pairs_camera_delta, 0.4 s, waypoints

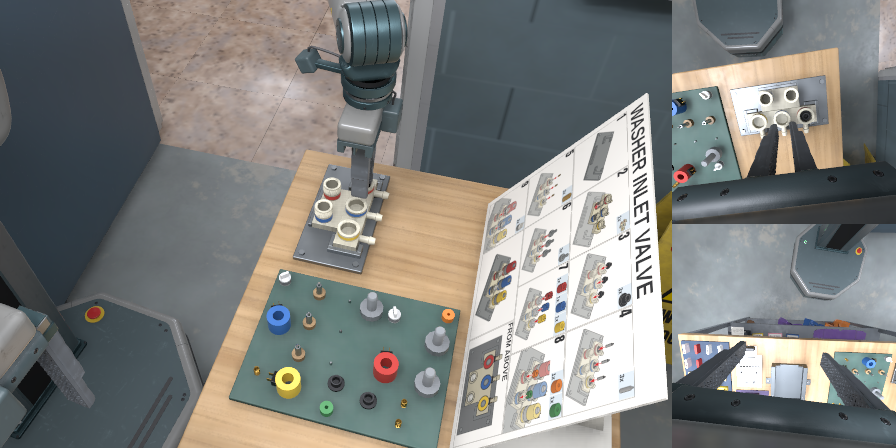R -258 204 526, 0 63 78, 36 -72 59, 128. L 39 -62 940, -1 63 78, 26 -75 61, 20. Camera 776, 0 -63 -78

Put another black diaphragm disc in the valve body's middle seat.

R: position x=+0 y=+1 z=+0 rotation rx=+0.1 ry=+0.0 rz=+0.0 | L: position x=-24 y=+136 z=-117 rotation rx=+0.1 ry=+0.3 rz=-0.3 grip=+6
